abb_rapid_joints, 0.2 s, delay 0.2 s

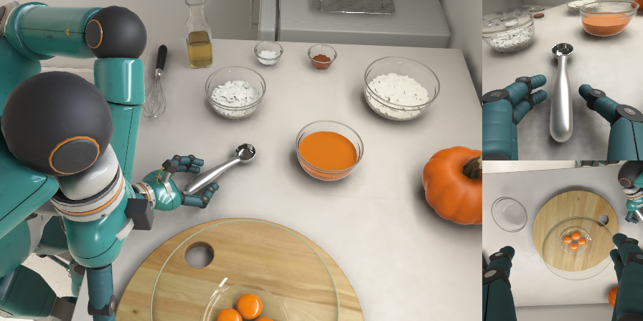R joints 169 80 -112 81 -52 115 124, 426 -315 356, 0 0 -100, 0 100 0, 126, tips 0 -75 146, 12 74 147, -12 74 147. L joints 145 7 -120 106 -92 97 66, 454 51 25, 65 65 -41, 66 -74 -14, 43, tips 0 30 145, 12 -29 147, -12 -29 146. Torso joints 416. Camera 565 -531 834, -3 62 -79, 100 6 0
T_ROB_R: MoveAbsJ [169.3,80.0,-112.1,81.3,-52.4,115.1,124.4], vmax, fine, tool0;
T_ROB_R: g_MoveTo 126.1;
T_ROB_R: Set_thumb [0.0,-74.9,145.6];
T_ROB_R: Set_index [11.5,73.6,146.7];
T_ROB_R: Set_middle [-11.5,73.6,146.7];
T_ROB_L: MoveAbsJ [144.9,7.1,-120.2,106.3,-91.9,97.4,65.6], vmax, fine, tool0;
T_ROB_L: g_MoveTo 42.6;
T_ROB_L: Set_thumb [0.0,30.5,145.0];
T_ROB_L: Set_index [11.5,-29.5,146.5];
T_ROB_L: Set_middle [-11.5,-29.1,146.5];
Set_torso [416.2];

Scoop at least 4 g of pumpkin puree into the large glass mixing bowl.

T_ROB_L: MoveAbsJ [144.7,6.9,-120.3,106.2,-92.0,97.3,65.8], vmax, fine, tool0;
T_ROB_L: g_MoveTo 33.8;
T_ROB_L: Set_thumb [0.0,26.5,145.0];
T_ROB_L: Set_index [11.5,-24.5,146.5];
T_ROB_L: Set_middle [-11.5,-24.1,146.5];
